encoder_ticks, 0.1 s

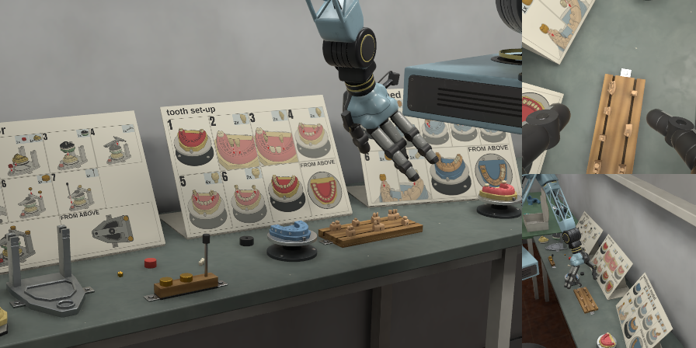R joints -46 54 -46 141 -84 -5 -73, 465 -113 182, 6 -51 -86, -98 12 -14, 80, tips 0 -53 176, 30 125 157, 0 50 178, -30 125 157. Torso joints 711. Camera -631 1381 600, 68 -69 -25, -71 -70 1
1521,2666,1529,3650,1096,1988,1214,80,0,-53,176,30,125,157,0,50,178,-30,125,157,711

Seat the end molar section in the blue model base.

1539,2650,1524,3659,1085,1932,1216,80,0,-53,176,30,125,156,0,50,178,-30,125,156,711
